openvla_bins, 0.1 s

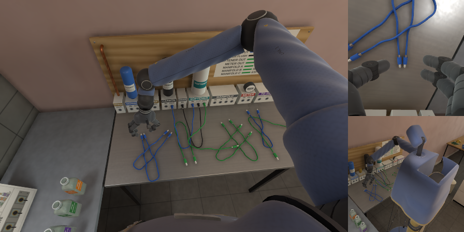R -174 89 907, -18 65 74, -93 13 -34, 60, tips 0 -42 167, 15 41 169, -15 40 169. Base. Head -9 51. Camera 886, 0 -62 -78

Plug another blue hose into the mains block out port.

118 137 131 128 128 127 100 128 128 128 128 128 128 128 128 128 128 128 128 128 128
